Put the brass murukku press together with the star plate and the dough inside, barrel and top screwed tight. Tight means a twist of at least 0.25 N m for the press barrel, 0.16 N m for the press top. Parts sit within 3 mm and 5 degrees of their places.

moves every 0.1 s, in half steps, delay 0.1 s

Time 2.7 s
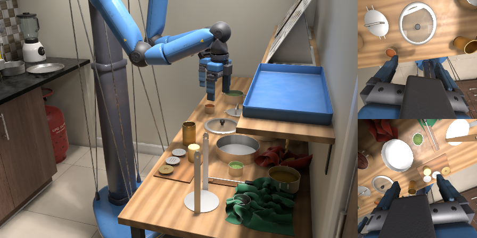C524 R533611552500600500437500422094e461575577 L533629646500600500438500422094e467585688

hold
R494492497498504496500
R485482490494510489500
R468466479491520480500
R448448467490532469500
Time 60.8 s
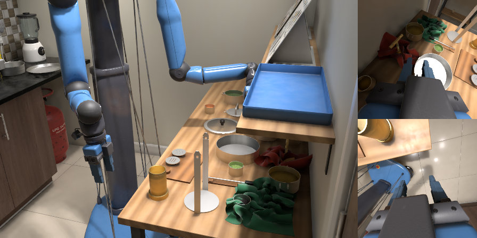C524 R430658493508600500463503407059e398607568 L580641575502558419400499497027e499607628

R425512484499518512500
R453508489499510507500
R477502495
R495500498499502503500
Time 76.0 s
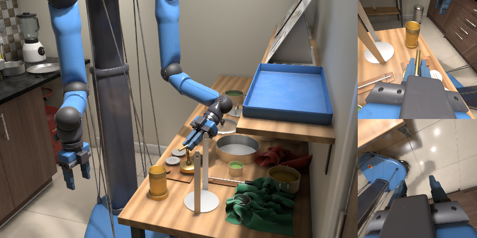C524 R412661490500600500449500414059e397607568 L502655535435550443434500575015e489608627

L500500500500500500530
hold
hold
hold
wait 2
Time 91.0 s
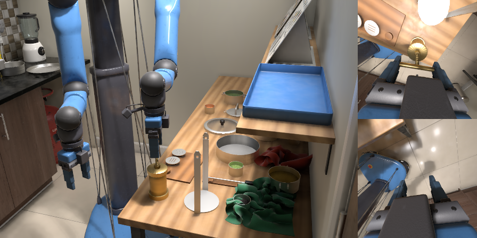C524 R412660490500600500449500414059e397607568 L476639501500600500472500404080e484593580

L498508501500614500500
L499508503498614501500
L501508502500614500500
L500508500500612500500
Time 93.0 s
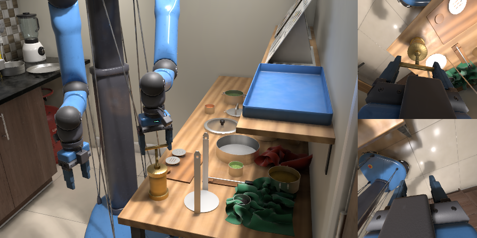C524 R412660490500600500449500414059e397607568 L476639502500600500597500523080e483593580

hold
hold
L501498502
hold
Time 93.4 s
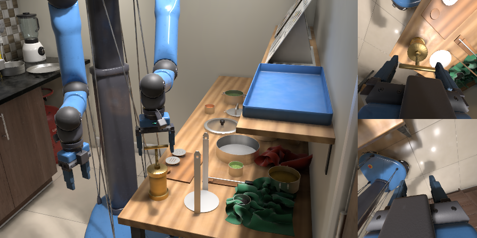C524 R412661489500600500449500414059e397607568 L476640501500600500599500514094e483594580

hold
hold
L500504500500456500500
L500508500500410500500
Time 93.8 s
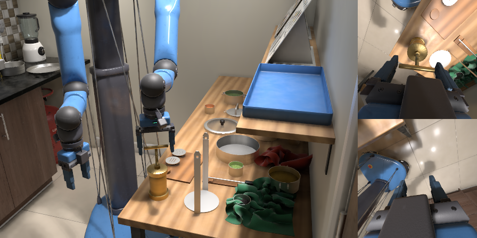C524 R412660490500600500449500414059e397607568 L476640502500600500598500518094e484594580

L500512500500394500500
L500516500500394500500
L498518501500394500500
L498518501500394500500
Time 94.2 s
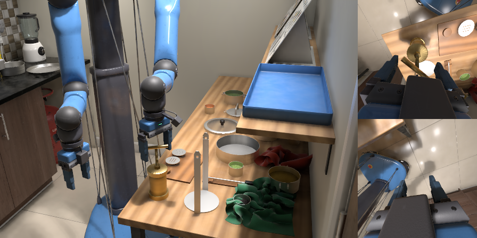C524 R412660490500600500449500414059e397607568 L476643502500600500563500578094e484594580

L500518500500394500500
L500518500500394500500
L501518502500394500500
L501518502500394500500
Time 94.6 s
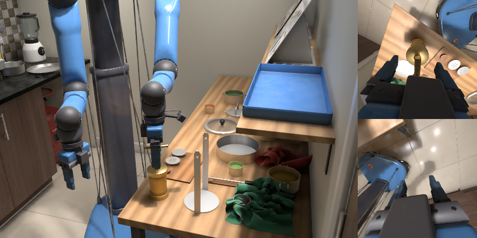C524 R412661490500600500449500414059e397607568 L476647502500600500486500599094e484594581

L500518500500394500500
L500518500500394500500
L498516501500394500500
L498516501500396500500
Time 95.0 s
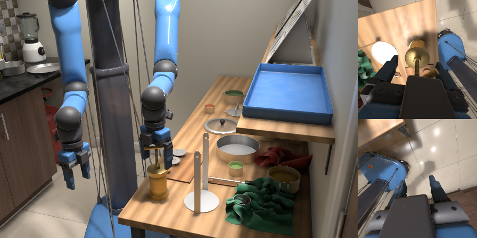C524 R412661490500600500449500414059e397607568 L476652502500600500413500549094e484594581

L500516500500404500500
L500514500500420500475
L500506500498454501500
hold
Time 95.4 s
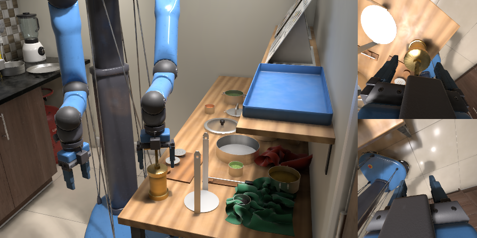C524 R412661490500600500449500414059e397607568 L476655502500600500401500485094e484594581

L501500502500498500500
hold
hold
hold
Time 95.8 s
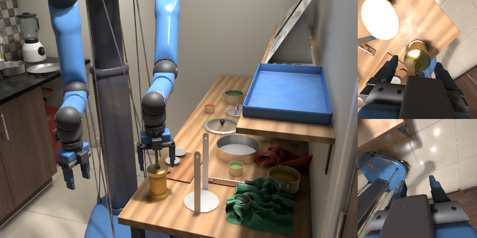C524 R412661490500600500449500414059e397607568 L476655502500600500402500483093e484594582

hold
L500500500500508500500
L500506500500544500500
L500514500500582500500
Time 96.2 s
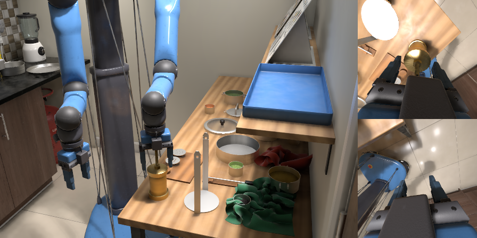C524 R412661490500600500449500414059e397607568 L476655502500600500401500485080e484594581

L500520500500600500500
L500526500502602499500
L499526503502602499500
L502526504503602496500
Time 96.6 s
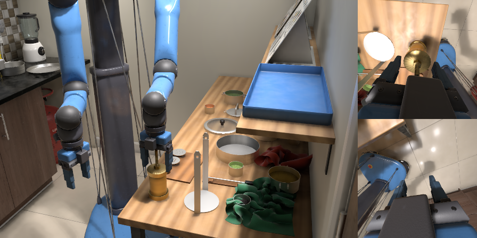C524 R411660490500600500449500414059e397607568 L476655501499600498414500552080e484594581

L502526504503602496500
L501526502501604497500
L501526502500604496500
L501526502500602496500
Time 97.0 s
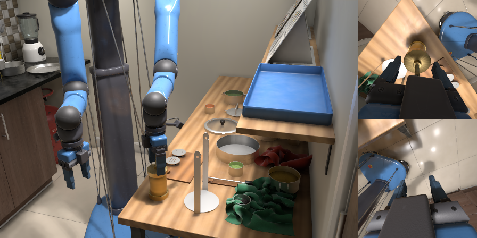C524 R411660490500600500449500414059e397607568 L476656502498600500476500597080e484594581

L499526503499602498500
L498526501499604498500
L498526501499604498500
L500526504500604500500
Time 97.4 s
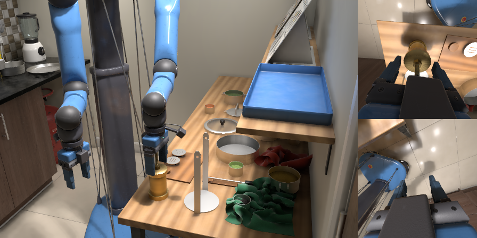C524 R411660490500600500449500414059e397607568 L476656501500600500551500586080e484594580

L501526506501606502500
L503524505501598502500
L503512505501562502500
L501500506503522501514
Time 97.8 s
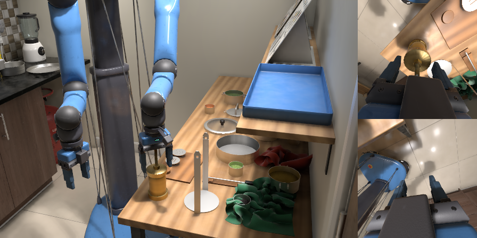C524 R411660490500600500449500414059e397607568 L476656501500600499596500527080e483594581

L501498502
hold
L501498502
hold
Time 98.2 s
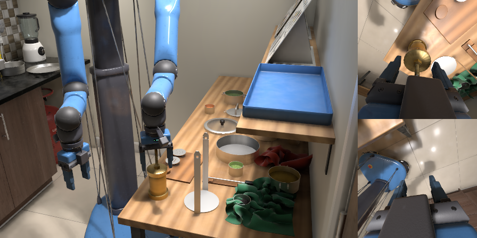C524 R412661489500600500449500414059e397608568 L476655501500600500598500517080e484594581

hold
hold
hold
L500488500
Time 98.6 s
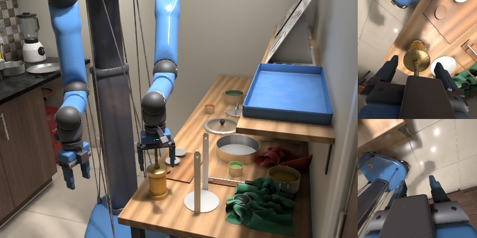C524 R412660490500600500449500414059e397607568 L476655502500600500598500517094e484594581

L500474500
L500456500
L498440501
L498428501
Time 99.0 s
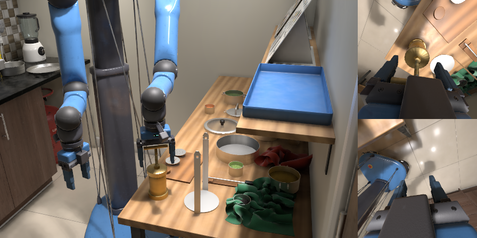C524 R412660490500600500449500414059e397607568 L476650502500600500598500517094e484594581

L501426502
L502432504498500501500
L500442509496500500500
L502454529491500500500
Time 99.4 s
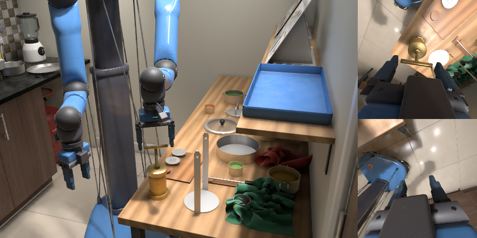C524 R411661490500600500449500414059e397607568 L476634502500600499598501517094e484594580

L503466548485500501500
L505478559480500502500
L505486559479500503500
L503494544485500501500
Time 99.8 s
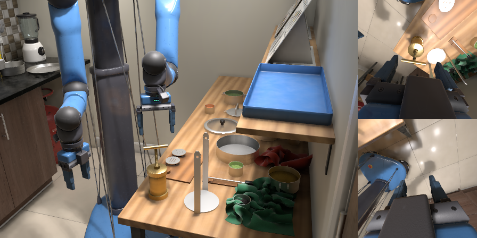C524 R412661490500600500449500414059e397607568 L477626511499599488598503517094e485599591

L503498526491500500500
L501500511
hold
hold
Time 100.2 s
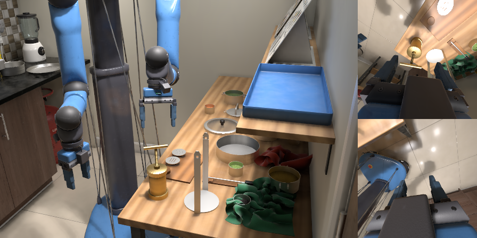C524 R412660490500600500449500414059e397607568 L478624518498598479598506517094e486603601

hold
hold
hold
hold
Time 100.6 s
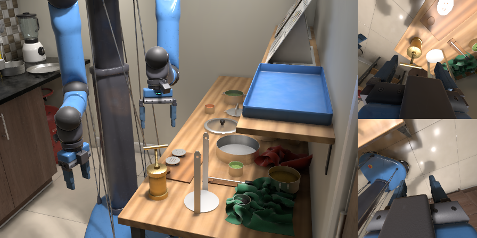C524 R412661490500600500449500414059e397607568 L478625518498598479598506517094e485603601

hold
hold
hold
hold
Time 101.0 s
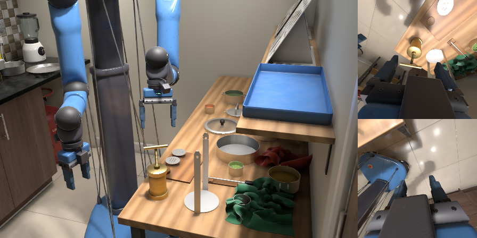C524 R412661490500600500449500414059e397607568 L478625518498598480598506517094e485603601

hold
hold
hold
hold
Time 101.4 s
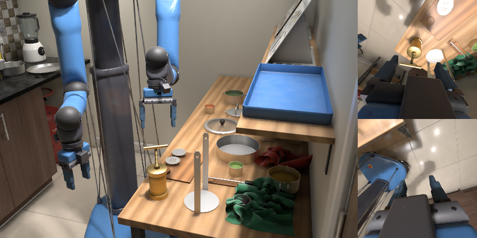C524 R412660490500600500449500414059e397607568 L478625518498598479598506517094e485603601

hold
hold
hold
hold
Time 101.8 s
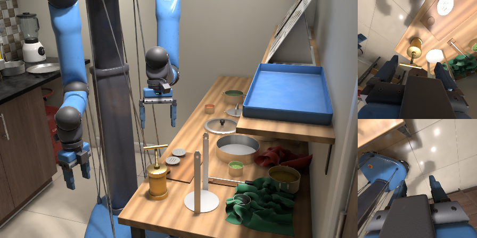C524 R412661490500600500449500414059e397607568 L478625518498598479598506517094e485603601

done
